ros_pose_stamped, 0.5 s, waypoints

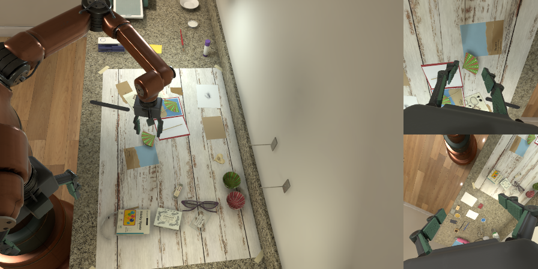R 510 19 486, 0 0 -100, 0 100 0, 138. L 319 529 72, 0 -1 -100, -84 -54 1, 68. Camera 846 -28 1197, -26 50 -82, 79 60 12
right_pose: {position: {x: 0.5096, y: 0.0187, z: 0.4865}, orientation: {x: 0.001, y: -1.000, z: 0.000, w: 0.001}}
right_gripper: {position: 0.1380}
left_pose: {position: {x: 0.3188, y: 0.5291, z: 0.0724}, orientation: {x: 0.877, y: -0.480, z: 0.005, w: 0.006}}
left_gripper: {position: 0.0684}

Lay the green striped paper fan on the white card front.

right_pose: {position: {x: 0.5095, y: 0.0191, z: 0.4866}, orientation: {x: 0.001, y: -1.000, z: 0.000, w: 0.000}}
left_pose: {position: {x: 0.3158, y: 0.5243, z: 0.0216}, orientation: {x: 0.884, y: -0.467, z: 0.000, w: 0.000}}
